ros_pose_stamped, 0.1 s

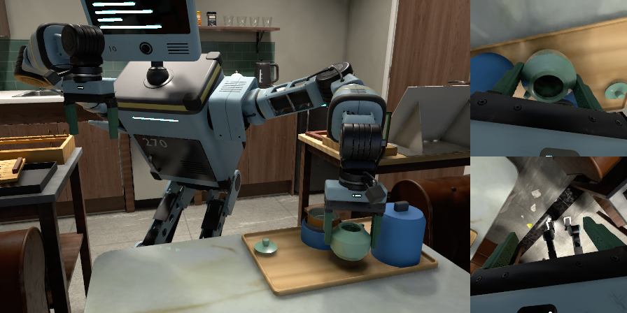R 494 30 253, 0 0 -100, 0 -100 0, 110. L 455 635 64, 1 0 -100, 22 -98 0, 80. Base. Camera 1155 651 429, -90 -35 -27, -36 93 0
right_pose: {position: {x: 0.4944, y: 0.0300, z: 0.2528}, orientation: {x: -1.000, y: 0.000, z: 0.000, w: 0.000}}
right_gripper: {position: 0.1100}
left_pose: {position: {x: 0.4551, y: 0.6352, z: 0.0641}, orientation: {x: -0.994, y: -0.111, z: -0.003, w: 0.002}}
left_gripper: {position: 0.0797}
base: {forward: 0.0000, left: 0.0000, turn_left: 0.000}

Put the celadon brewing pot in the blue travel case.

right_pose: {position: {x: 0.4940, y: 0.0300, z: 0.2531}, orientation: {x: -1.000, y: 0.000, z: 0.000, w: 0.000}}
left_pose: {position: {x: 0.4407, y: 0.6241, z: 0.1068}, orientation: {x: -0.994, y: -0.110, z: -0.004, w: 0.002}}
left_gripper: {position: 0.0727}
